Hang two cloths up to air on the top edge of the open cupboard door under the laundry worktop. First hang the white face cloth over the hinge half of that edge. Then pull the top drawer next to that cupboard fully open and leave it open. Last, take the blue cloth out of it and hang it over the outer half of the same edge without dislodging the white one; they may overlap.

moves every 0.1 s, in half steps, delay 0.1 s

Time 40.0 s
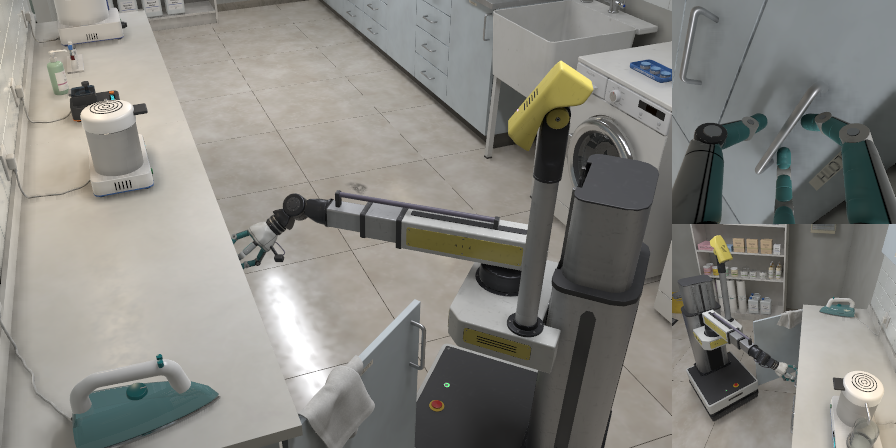C533 R414803673422557473446418481045t500470647i526515646m473515646e485767681

hold
R500500500
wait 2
Rt500504500i498498501m502499501
Rt500505500i497498501m504498501
Rt500505500i496498500m504498500
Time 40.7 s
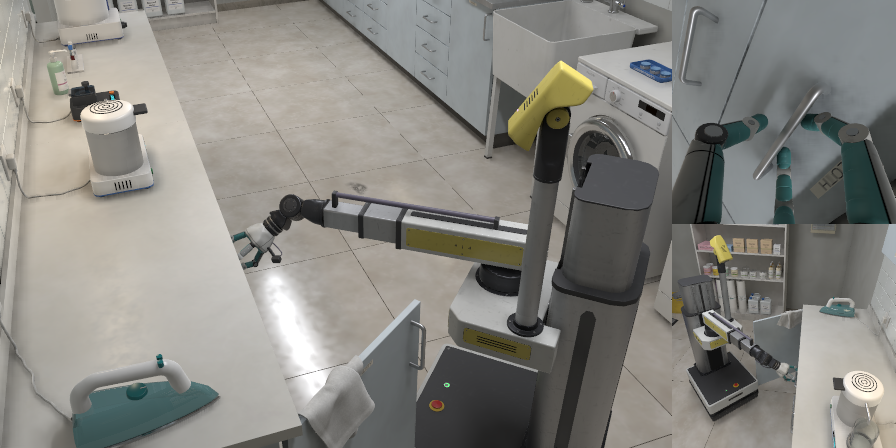C533 R413803673423558473445418481041t500473647i525514647m475514647e484767681

Rt500505500i495497500m505497500
Rt500505500i495497500m505497500
Rt500505500i495497500m505497500
Rt500505500i495497500m505497500
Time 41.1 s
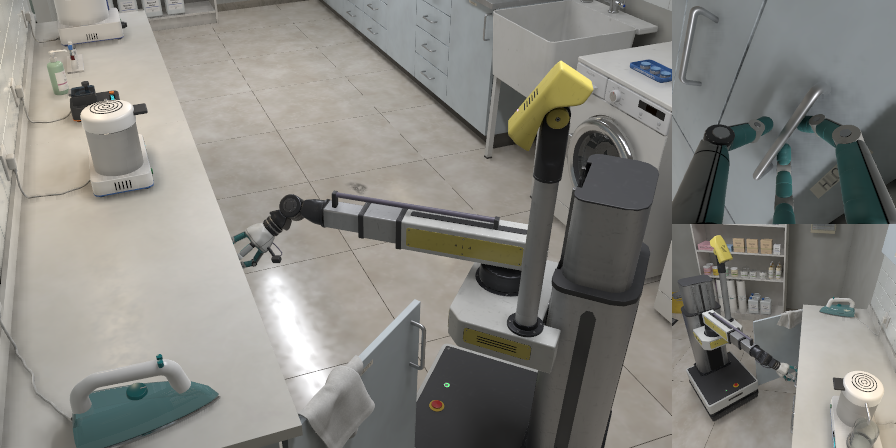C533 R413803673423558473445418481028t500479647i520511647m480511647e484767681

Rt500505500i495497500m505497500
Rt500505500i495497500m505497500
Rt500505500i495497500m505497500
Rt500505500i495497500m505497500
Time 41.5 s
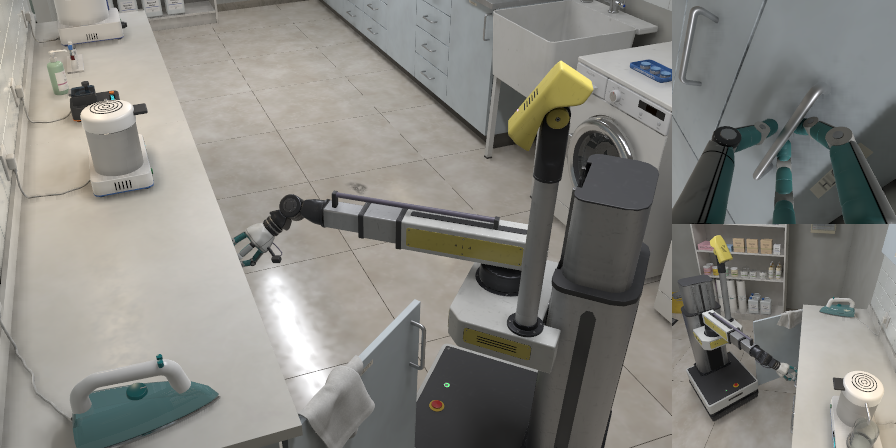C533 R413803673423558473445418481016t500485647i514508647m486508647e484767681

Rt500505500i495497500m505497500
Rt500505500i495497500m506497500
Rt500505500i494497499m506496499
Rt500505500i494496499m506496499
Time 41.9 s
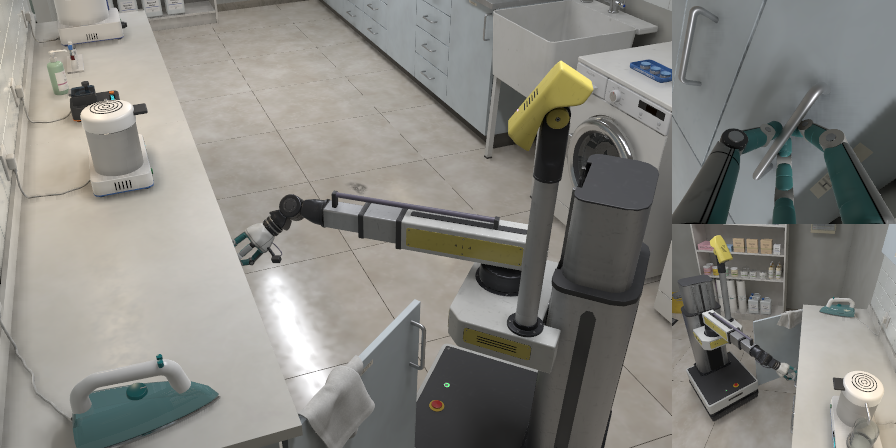C533 R413803673423558473445418481005t500490647i509506648m491506648e484767681

Rt500502499i497498498m503497498
Rt500511494i487491491m514491491
Rt500520487i476485480m525485480
Rt500525482i470482473m531481472
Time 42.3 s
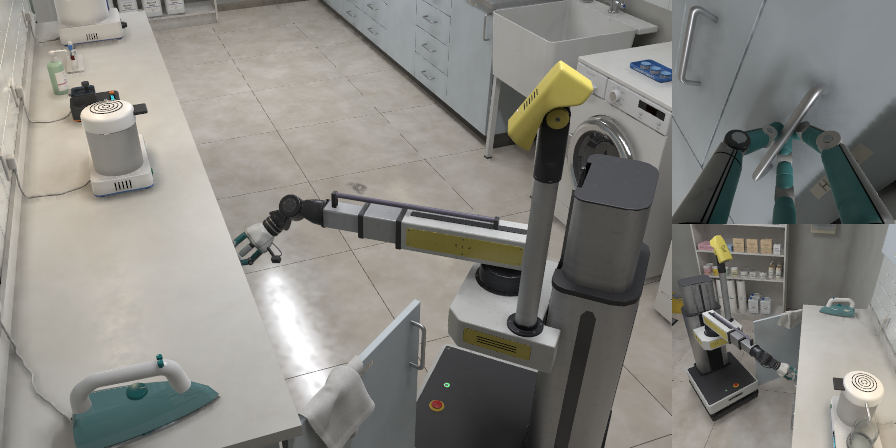C533 R413803673423558473445418481000t500492646i506504646m494504646e484767681

Rm529482473
R511498503t500524483i471483474m529483473
R525498508
R542498515
